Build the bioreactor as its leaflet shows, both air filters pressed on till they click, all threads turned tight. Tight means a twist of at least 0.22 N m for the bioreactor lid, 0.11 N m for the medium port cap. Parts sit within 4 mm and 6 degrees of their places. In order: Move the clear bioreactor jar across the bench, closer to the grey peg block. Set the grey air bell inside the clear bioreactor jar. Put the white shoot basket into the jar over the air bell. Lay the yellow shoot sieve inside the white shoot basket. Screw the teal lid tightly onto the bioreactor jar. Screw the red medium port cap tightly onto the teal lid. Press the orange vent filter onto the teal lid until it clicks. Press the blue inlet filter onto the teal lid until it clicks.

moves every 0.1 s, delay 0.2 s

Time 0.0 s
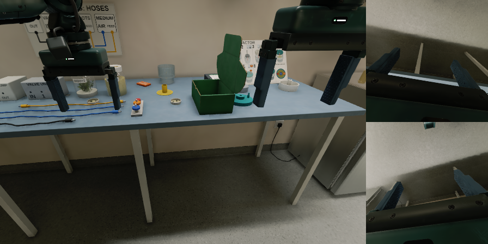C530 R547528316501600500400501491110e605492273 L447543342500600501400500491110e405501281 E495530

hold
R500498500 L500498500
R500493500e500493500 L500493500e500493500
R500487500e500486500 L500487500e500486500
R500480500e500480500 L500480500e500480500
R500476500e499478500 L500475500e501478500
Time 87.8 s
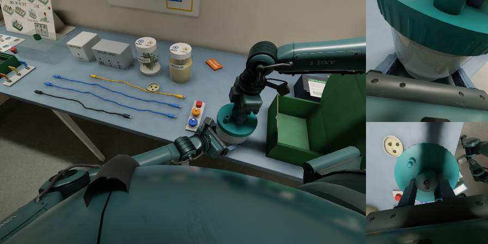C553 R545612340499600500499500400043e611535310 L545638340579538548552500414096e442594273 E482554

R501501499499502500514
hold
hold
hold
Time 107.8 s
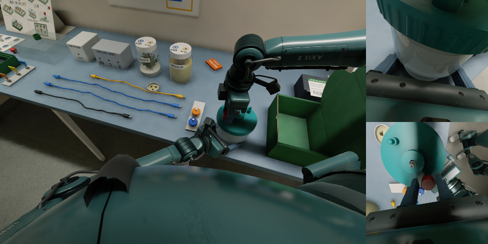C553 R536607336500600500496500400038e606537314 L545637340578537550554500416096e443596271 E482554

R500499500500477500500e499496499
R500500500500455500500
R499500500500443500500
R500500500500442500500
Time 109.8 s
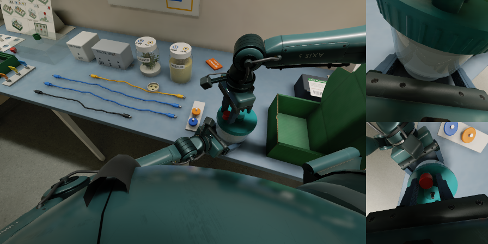C553 R536606336500600501452499588038e606534315 L545637340578537550554500416096e444596271 E482554

R500500500500441500500
R500500500500441500500e498498501
R500500500500441500500
R500500500500441500500
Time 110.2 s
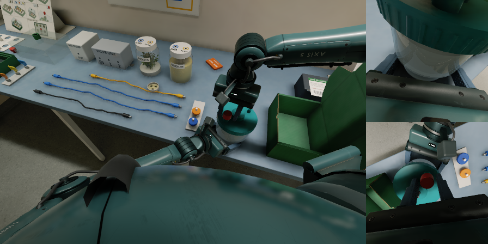C553 R536606336500600500403500523038e606533315 L545637340578537550554500416096e443596271 E482554

R500501500500441500500
R500500500500441500500e498498501
R500500500500441500500
R500500500500445500500
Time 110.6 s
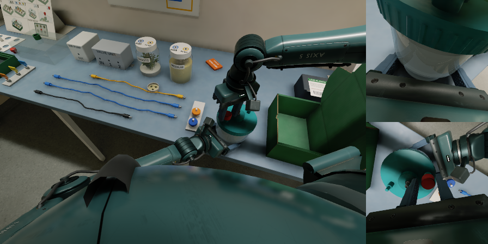C553 R536606336500600500418500442038e606533315 L545637340578537550554500416096e443596271 E482554

R500500499500465500500
R500500499500486500462
hold
hold
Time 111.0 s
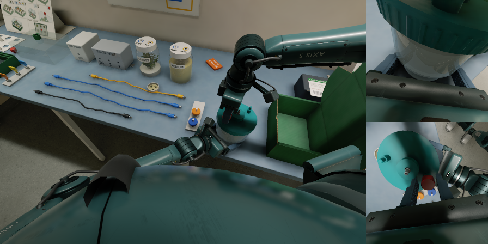C553 R536606336500600500458500409033e606533315 L545637340578537550554500416096e443596271 E482554

hold
R500500500500504500500
R500500500500524500500
R500500500500545500500e500498500
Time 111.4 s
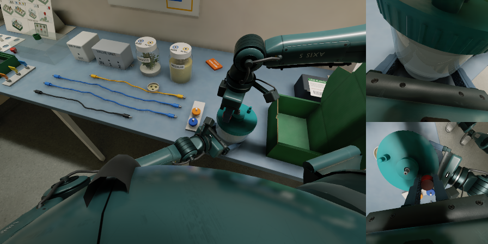C553 R536606336500600500457500410026e606533315 L545637340578537550554500416096e444596271 E482554

R500500501500556500500
R500500501500558500500
R500500501500560499500
R501500501500559499500e500499500
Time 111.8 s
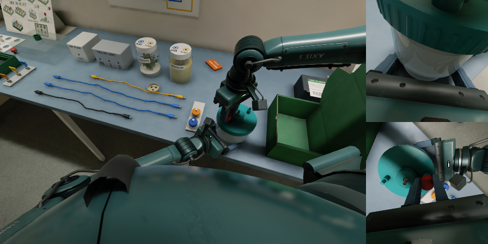C553 R536607336499600500408499460025e606534315 L545638341578537550554500416096e444595271 E482554

R501500501500559499500
R501500501500558499500
R501501501500559499500
R502501500500559499500e499501500
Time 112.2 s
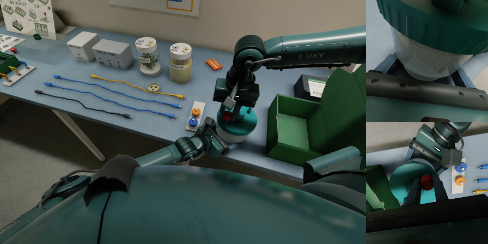C553 R535607336499600500409500542025e606534315 L545637341578538550554500416096e444596271 E482554

R502501500500559499500
R502500500500559499500
R502500500500559499500e500500500
R502501500500559499500
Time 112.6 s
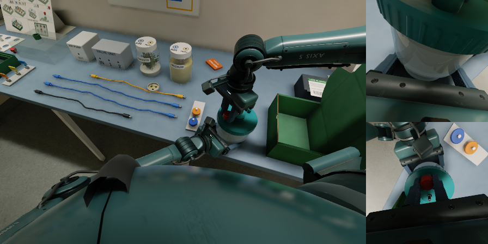C553 R535606336499600500471499596025e606535315 L545637340578538550554501416096e444596271 E482554

R501501500499559499500
R502501500499559499500
R502500499499559499500e499499500
R502500499500559499500
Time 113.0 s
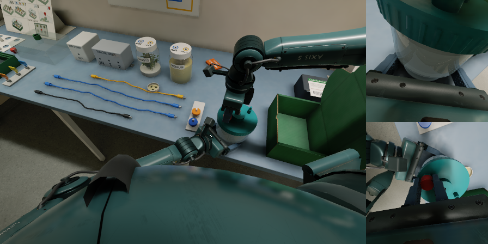C553 R535607336500600500552500586025e606536315 L545637340578537550554501416096e444596271 E482554

R501500499499559499500
R501500499499559499500
R501500499499559499500e500499500
R501500498500559500500
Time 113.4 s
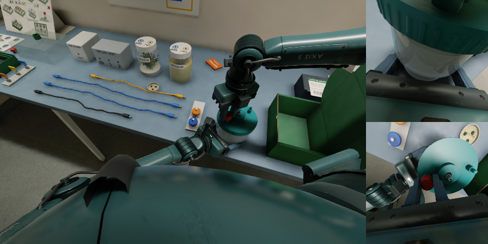C553 R536607336500600500598500519025e606536315 L545637340578537550554501416096e444596271 E482554

R500500498500559500500
R500500499499559500500
R500500499499559500500e500500500
R500500499499559500500
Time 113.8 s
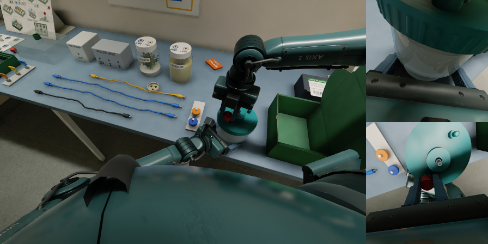C553 R536607336500600500579500439025e606536315 L545637340578537551554501416096e444596270 E482554

R500500499500558500500
R500500499500555500500
R500500500500536500500
hold
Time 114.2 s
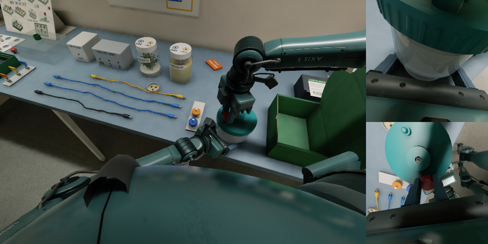C553 R536607336500600500509500400025e607537314 L545637340578537550554501416096e444596271 E482554

R500500500500503500500
hold
R500500500500500500500
R500500500500499500513
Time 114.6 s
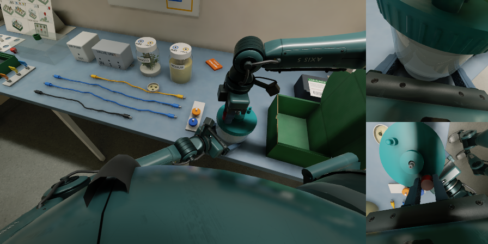C553 R536607336500600500496500400025e607537314 L545637340578537550554500416096e444596271 E482554

hold
hold
hold
R500500500500497500500
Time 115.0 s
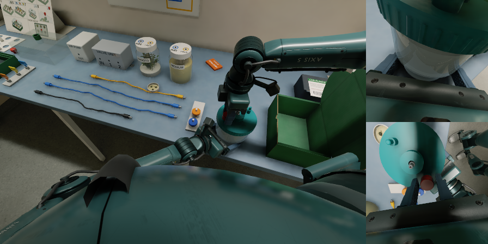C553 R536607336500600500497500400038e607537314 L545637340578537550554500416096e444596271 E482554

R500500500500477500500e500496501
R500500500500456500500
R500499501500444500500
R500500500500443500500
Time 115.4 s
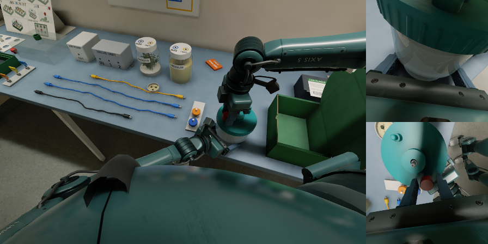C553 R536608336500600500527500404038e606537315 L545638340578537550554500416096e444596271 E482554

R500500500500442500500e499497501 Le500501500
R500500500500442500500
R500500501500442501500
R500500500500442501500
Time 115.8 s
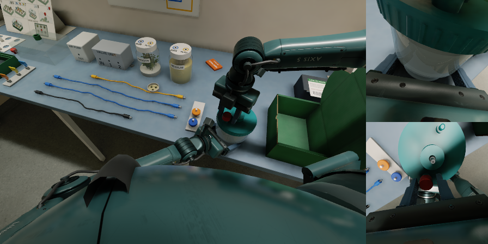C553 R536607336500600500589500455038e606536315 L545638340578537550554500416096e444596271 E482554

R500500500500442500500e499497500
R500500500500442500500
R500500500500442500500
R500500500500443500500
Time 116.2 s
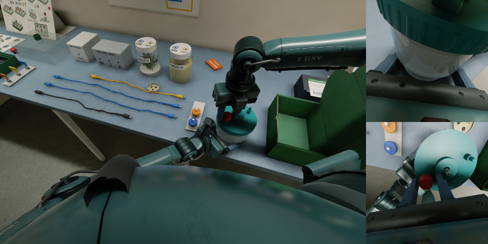C553 R536607336500600500593500536038e606535315 L545637340578537550554500416096e444596271 E482554

R500500500500442500500e500497500
R500500500500441500500
R500500500500442500500
R500500500500446501462
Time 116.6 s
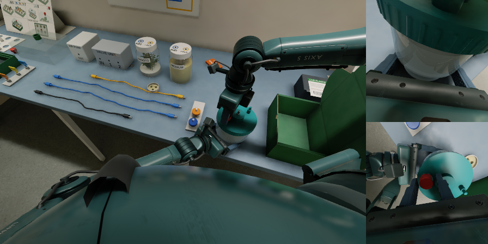C553 R536607336501600500537500593038e606535315 L545637340578537550554500416096e444596271 E482554

R500500500500465501500
R500500500500486500500
hold
R500500500500504500500
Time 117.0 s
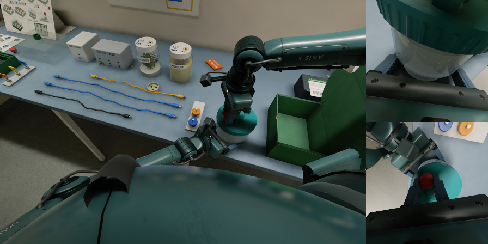C553 R536607336500600500486500599026e606535315 L545637340578537550554500416096e444596271 E482554

R500500500500524500500e500497500
R500500500500545500500
R500500500500557499500
R500500500500559499500
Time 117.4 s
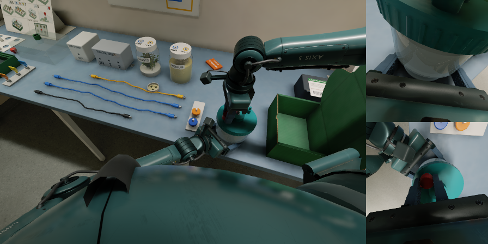C553 R536607336500600500518500598026e606535315 L545637340578537550554500416096e444596271 E482554

R500500500500560500500e499500500
R501500501500560500500
R501501501500560499500
R501501501500559499500
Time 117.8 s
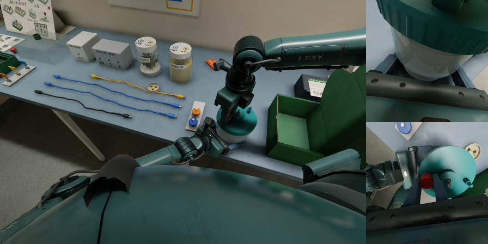C553 R536607336500600500586500551026e606535315 L545637341578538550554500416096e444596271 E482554

R501501501500559499500e500500500
R501501501500560499500
R501501501500560499500
R501501501500558499500
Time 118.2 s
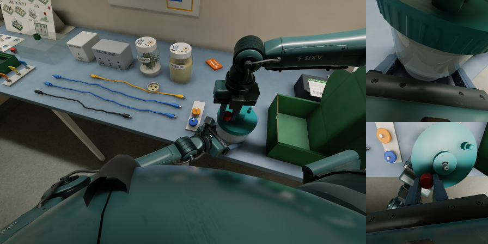C553 R536607336500600500595500470026e606536315 L545637341578538550554500416096e444596271 E482554

R502501501500548499500e501500500
R502501500500536499500
R502501500500529499500
R502501500500528499500
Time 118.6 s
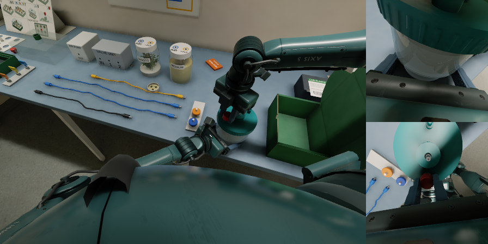C553 R535608336499600500555500416026e606537315 L545638341578538550554501416096e444596271 E482554

R502501500499528500500
R502501500499527500500
R501501500500518499500
R500500500500509499500
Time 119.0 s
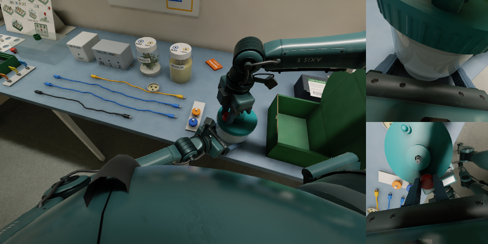C553 R536608336499600500520500402026e607538314 L545638340579537549553500415096e443595272 E482554

Re499497502
hold
hold
R500500500500502500512
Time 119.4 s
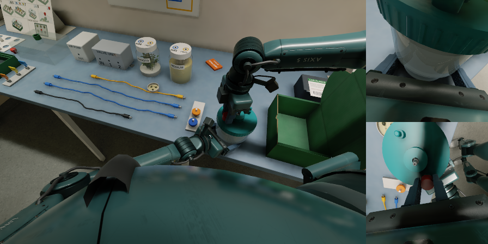C553 R536608336500600500514500401026e606537315 L545637340579537549553500415096e443594273 E482554

hold
hold
hold
R500498500
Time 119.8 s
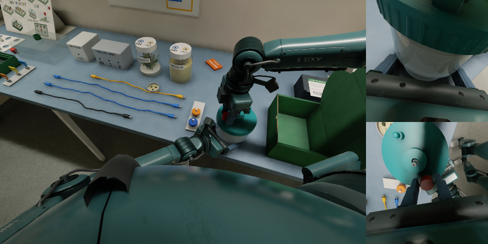C553 R536608336500600500513500401038e606537315 L545638341578537550554500416096e444596271 E482554

R500488500
R500477501500500500488
R498477503
R494484507499498501500
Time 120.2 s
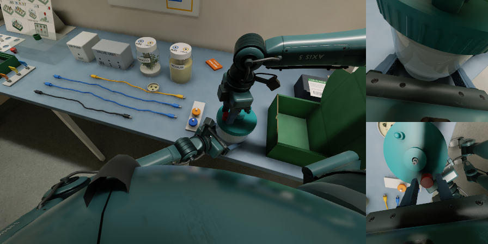C553 R536603336500600500513500401032e607536314 L545638341578537550554500416096e444596271 E482554

R486493518496493504500
R478498530494488507500
R471503538491482511500
R469508539489478514500
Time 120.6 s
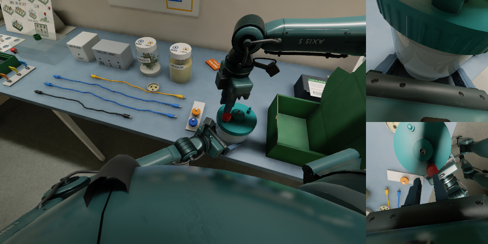C553 R530599343495600495522496402026e603535318 L545638341578537550554500416096e444596271 E482554

R472519533490475518500e472515518
R476530527491474520500
R482540521492476520500
R485546517494480518500
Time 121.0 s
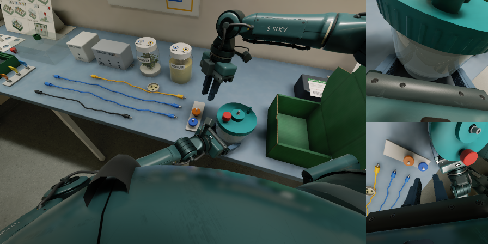C553 R519606356477594474555491417026e590541326 L545638340578537550554500416096e444596271 E482554

R489543512497485514500
R492534509499490509500
R496519505500496505500
R498508502500499502500
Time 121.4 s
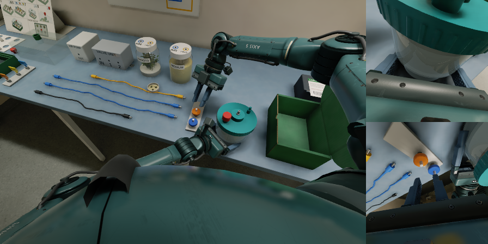C553 R513622362466586461573499432026e579553329 L545638340578537550554500416096e444596271 E482554

hold
R500500500
R500501500
R499509498
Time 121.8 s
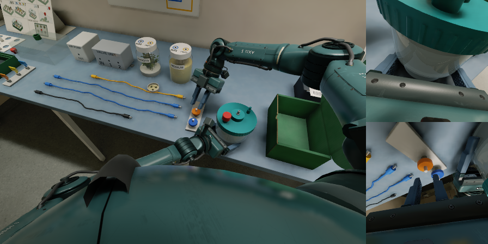C553 R513624363465585461574500433026e578555329 L545638340578537550554500416096e444596271 E482554

R498517496
R498518496
R498514497
R498508498
